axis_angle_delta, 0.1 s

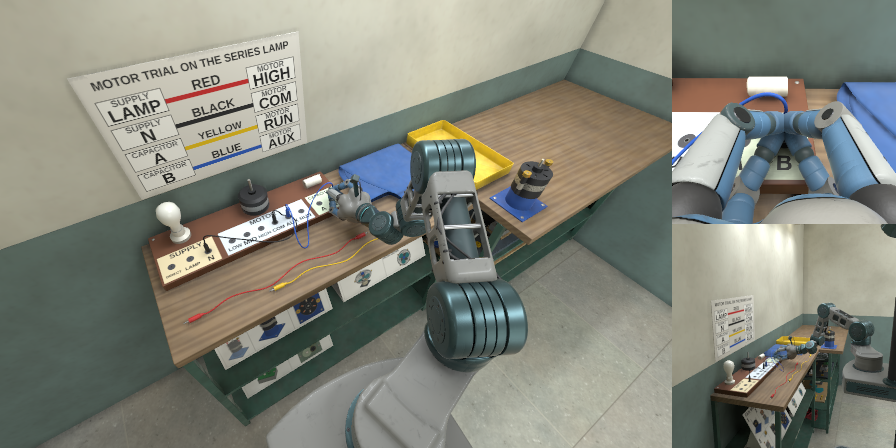R 690 -197 60, 96 11 -27, -11 -73 -68, 2, tips 0 -8 156, 8 0 155, 0 13 157, -13 0 157. Base. Camera 10 129 748, 60 -29 -74, -44 -90 0

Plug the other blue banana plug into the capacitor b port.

position: -0.1 -0.1 -0.1; rotation: -0.22 0.97 -0.11 0.5; gripper: 0.0; thumb: 0.0 0.8 -0.6; index: -1.3 0.0 -0.9; middle: 0.0 -1.9 -1.2; ring: 1.8 0.0 -1.1
base: 0.0 0.0 0.0
